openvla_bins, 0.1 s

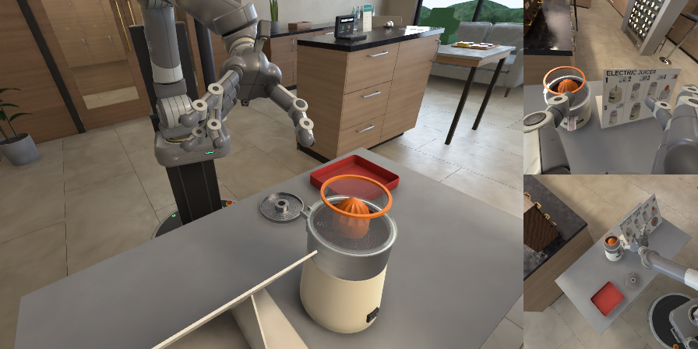R 3 -63 434, 18 87 -45, -96 5 -29, 123, tips 0 -74 176, 30 118 163, 0 72 179, -30 117 164. Camera 536, -6 -83 -55

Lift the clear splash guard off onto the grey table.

145 134 125 132 119 117 207 128 128 128 128 129 128 128 128 128 128 129 128
